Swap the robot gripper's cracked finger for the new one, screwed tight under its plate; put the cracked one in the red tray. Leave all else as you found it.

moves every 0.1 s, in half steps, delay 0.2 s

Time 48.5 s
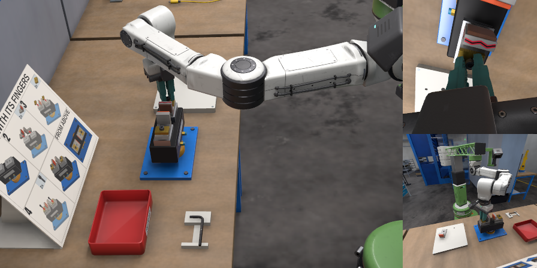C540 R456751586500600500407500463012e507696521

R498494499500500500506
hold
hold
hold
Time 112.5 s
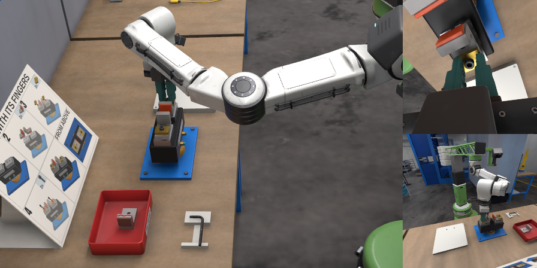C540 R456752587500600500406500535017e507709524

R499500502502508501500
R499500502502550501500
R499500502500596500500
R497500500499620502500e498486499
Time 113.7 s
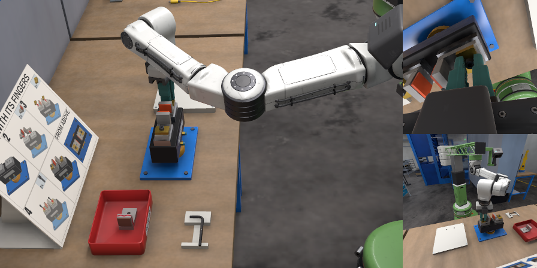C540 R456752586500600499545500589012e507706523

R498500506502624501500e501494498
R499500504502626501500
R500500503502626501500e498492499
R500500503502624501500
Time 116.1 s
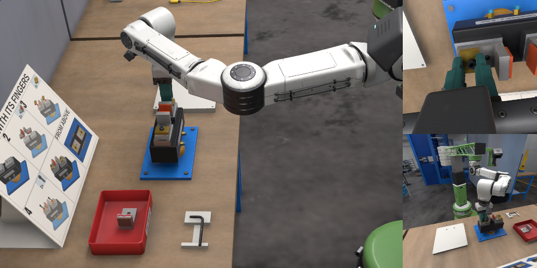C540 R456752587500600500508500400018e507701522

R501498498500380500500
R500498500500382500500
R502500501498382499500e499502504
R502500501500380500500
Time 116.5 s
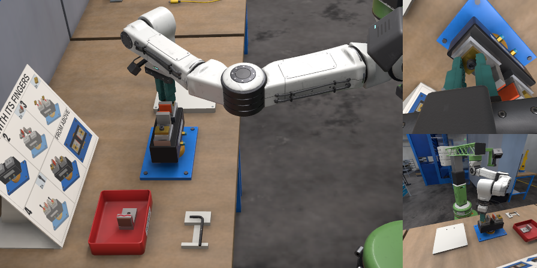C540 R456752586500600500582501443018e507702522

R500498500500380500500e501500498
R500500500501380498500
R500498500500380500500
R501500498500382500500e500506500
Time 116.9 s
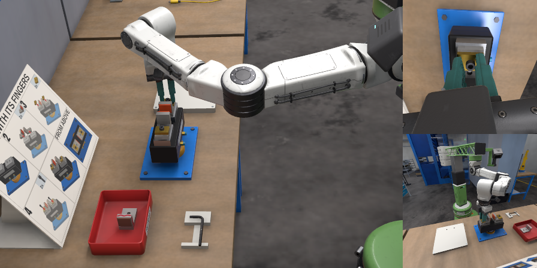C540 R456752587500600500597500526018e507703522

R500498500500382500500
R500500500500380500500
R502500501500380500500e499508504
R502500501500380500500
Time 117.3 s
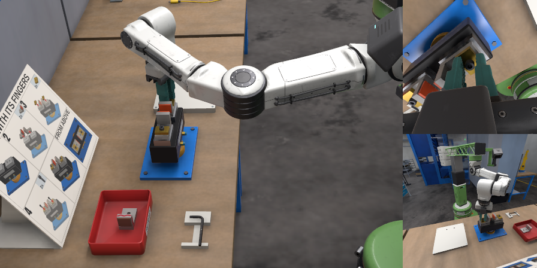C540 R456752587500600500542500591018e507704522

R500498500500382500500e501502498
R500500500501382498500
R501498498500380500500
R500498500500380500500e500508503
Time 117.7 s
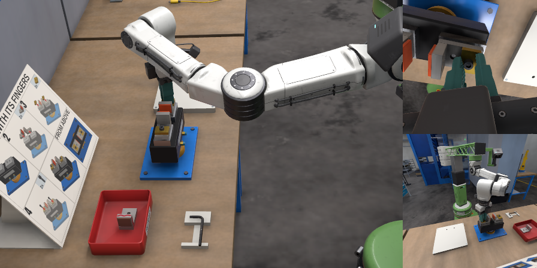C540 R456752587500600500458500591018e507705523

R500500500500380500500
R500500500500388500482e501504498
R502500501500430500500
R500496500500474500500
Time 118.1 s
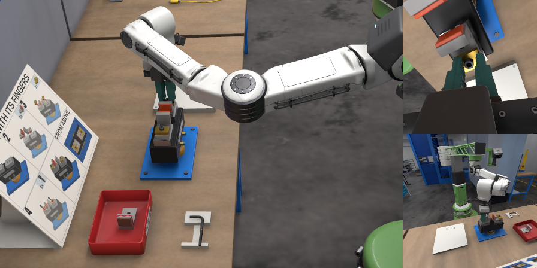C540 R456752587500600500403500526018e507707523

hold
hold
hold
hold
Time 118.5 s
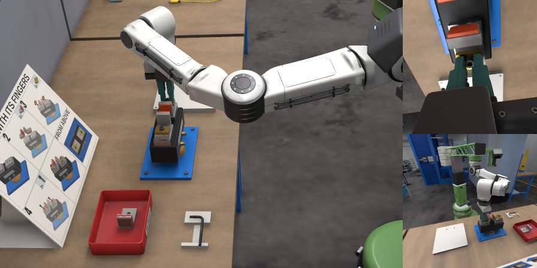C540 R456752587500600500400500505011e507707524

hold
R500500500500548500500
R500500500500596500500
R498500499502618501500e500492497
R498500499502622501500
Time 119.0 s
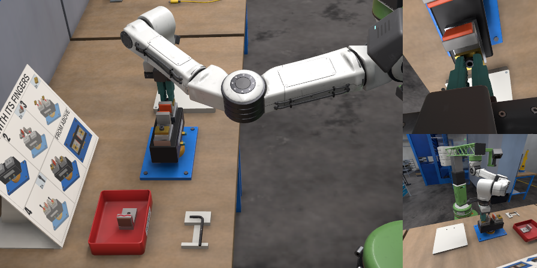C540 R456752587501600500404501527011e507707524

R497500500500622503500e500490497
R497500500500622503500
R499500502500622500500e500486497
R500500503500622500500
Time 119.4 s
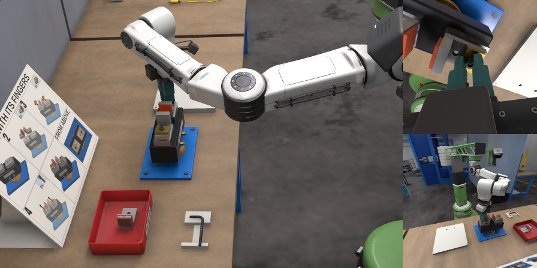C540 R456752586500600500458500591013e507706523

R500500503500622500500
R500500503500620500500e501492498
R500500503502620501500
R500500503502622501500
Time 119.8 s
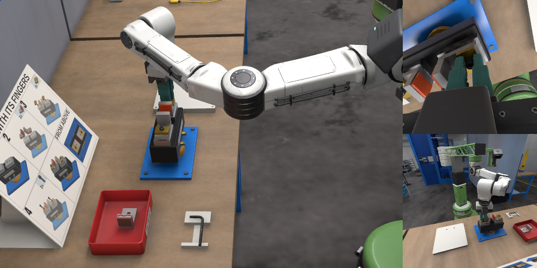C540 R456752586500600500543500590012e507704522

R500502503500620500500e500496500
R500502503500620500500
R502502501500620500500
R500502500500620500500e500492500
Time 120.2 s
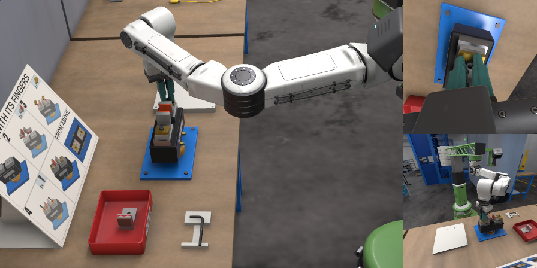C540 R456752587500600500597500524012e507703522

R500502500499620502500
R498502499500620503500
R497502500502620501500e501496496
R497502500500620500500
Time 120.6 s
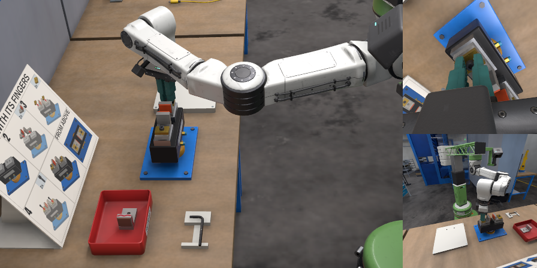C540 R456752587500600500580500441011e507701522

R497502500500620500500
R498502503502620501500e499494502
R500502503502620501500
R500502503502612501510
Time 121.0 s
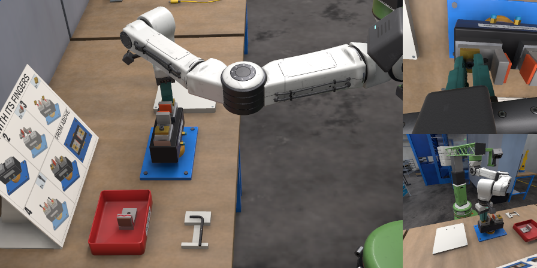C540 R456752586500600500506500400012e507701522

R500502503500572500506
R500502503500528500500
hold
hold
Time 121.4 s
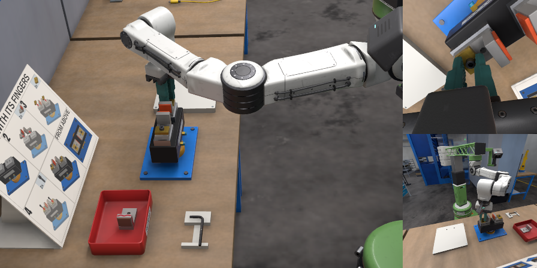C540 R456752587500600500445500416021e507700522

hold
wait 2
R500498500500452500500e499496502
R500498500500402500500
R500500500500382500500
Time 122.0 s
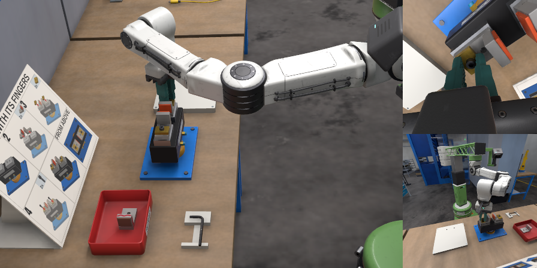C540 R456752587500600500445500417018e507700522

R502500501500380500500e501504498
R502500501500380500500
R500498500500380500500e501502498
R500500500500380500500
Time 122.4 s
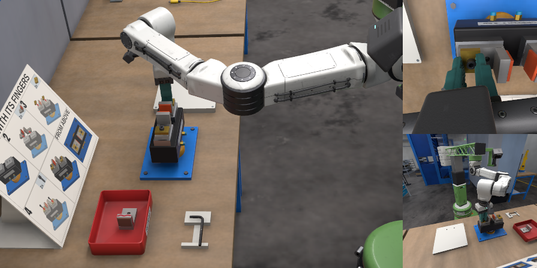C540 R456752587500600500520500402018e507701522

R501498498500380500500e499502502
R503500500500380500500
R500498500500378500500e500500500
R500500500500380500500
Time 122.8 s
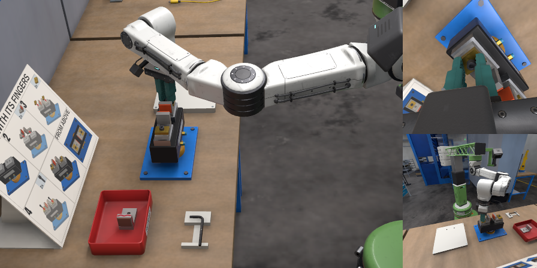C540 R456752587500600500588500452018e507702522

R500498500500380500500
R502500501501380498500e499508504
R502500501501380498500
R500498500500380500500e500500500
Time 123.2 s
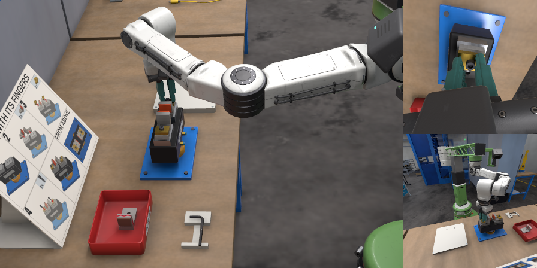C540 R456752586499600500593501538018e507703522

R500500500500380500500
R500498500500380500500
R500498500500380500500e499508504
R500500500500380500500
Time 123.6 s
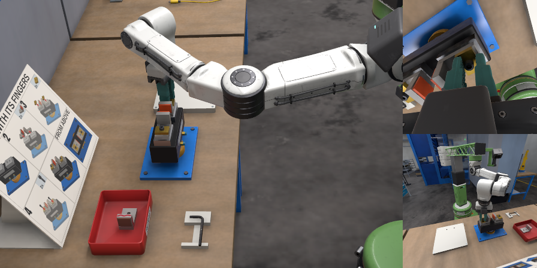C540 R456752587500600500530500595018e507704522

R500500500500380500500e501502498
R501500498501380498500
R501498498500378500500
R500498500500378500500
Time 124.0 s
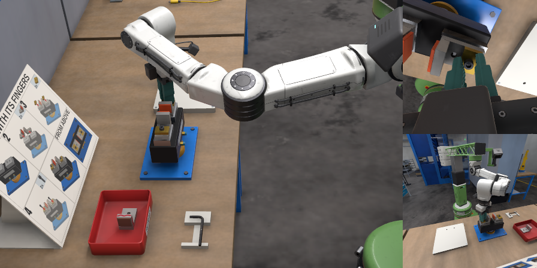C540 R456752587500600500446500584018e507706523

R500500503500388500482e500506503
R500500500500430500500
R500498500500474500500
hold
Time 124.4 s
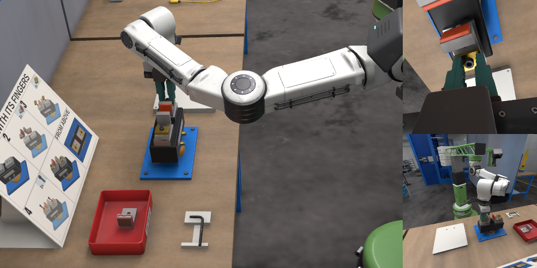C540 R456752587500600500401500513018e507708523

hold
hold
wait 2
R500500500500548500500
R500500500500598500500
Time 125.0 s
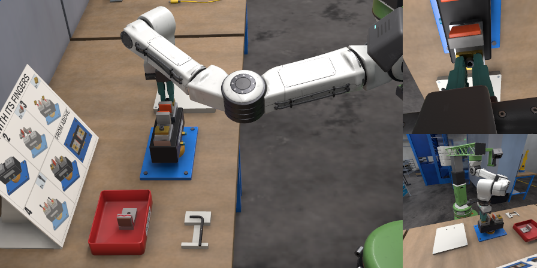C540 R456752587500600500400500501012e507708523

R500500500500620500500e501490496
R498500499502622501500
R497500500502622501500
R499500502500622500500e500490500
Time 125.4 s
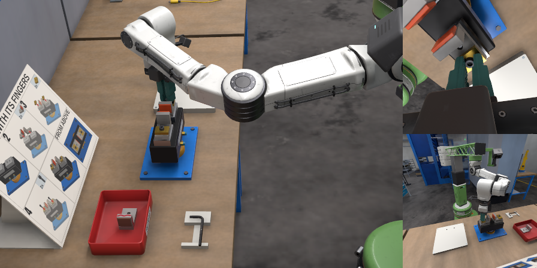C540 R456752586501600500422501563011e507707523

R499500502499622502500
R499500502502622501500e498490499
R500500503502624501500
R500500503500622500500e499494502
